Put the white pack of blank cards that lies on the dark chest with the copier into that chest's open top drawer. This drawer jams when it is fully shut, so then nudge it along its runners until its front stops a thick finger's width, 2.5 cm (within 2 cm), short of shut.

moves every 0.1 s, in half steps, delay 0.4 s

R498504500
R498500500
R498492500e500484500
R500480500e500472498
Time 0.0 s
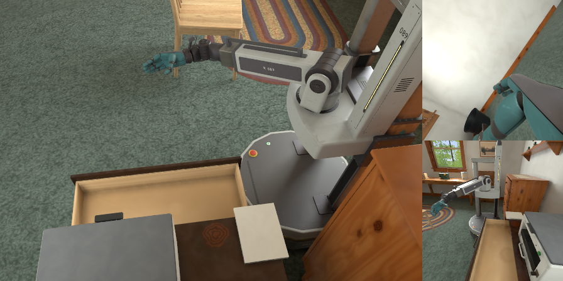C553 R451735519449503414416517551093t515490622i521603619m504605623r487605619l472601598e520728534

R500468500e500460498
R498458500e500450498
R498450500e500442500
R498450500e500442500
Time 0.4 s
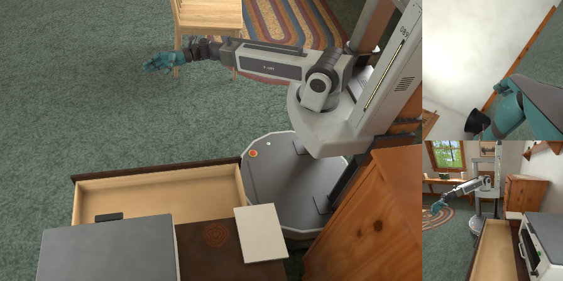C553 R451733519449503414416516551093t515490622i521603619m504605623r487605619l472601598e520727534

R498452500e500446500
R498460500e500452500
R498462500e500454500
R498458500e500450500
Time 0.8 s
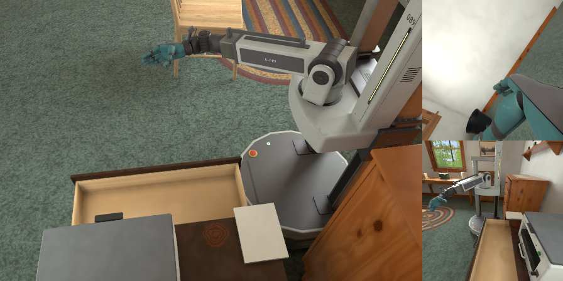C553 R451723519449503414416517551093t515490622i521603619m504605623r487605619l472601598e520717534

R498458500e500450500
R498460500e500452500
R498458500e500450500
R500456500e502450498
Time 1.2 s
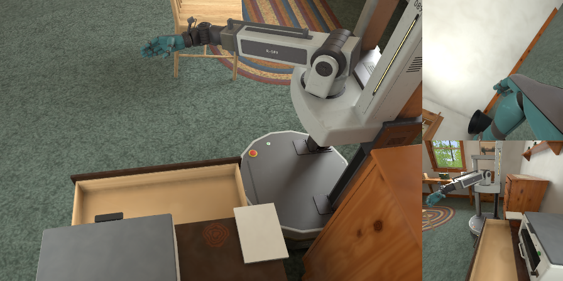C553 R451714519449503414416517551093t515490622i521603619m504605623r487605619l472601598e520707534

R500458500e502452498
R498460500e500452500
R498460500e500452500
R498464500e500454500
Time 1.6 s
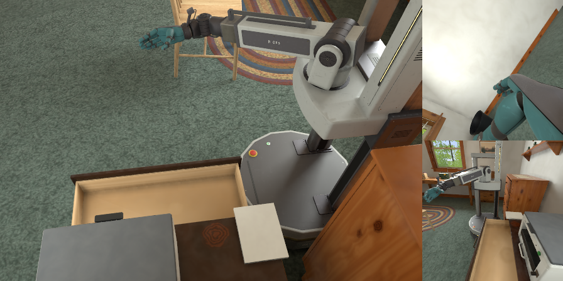C553 R451704519449503414416517551093t515490622i521603619m504605623r487605619l472601598e520698534

R498470500e500460500
R498482500
R498494498
hold
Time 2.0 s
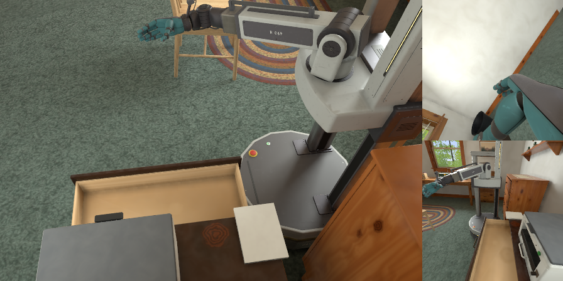C553 R451694519449503414416516551093t515490622i521603619m504605623r487605619l472601598e520688534

hold
hold
Rt511499500i501507497m500508498r499507497l498504498
Rt518498499i502508497m500516495r498511495l497505497
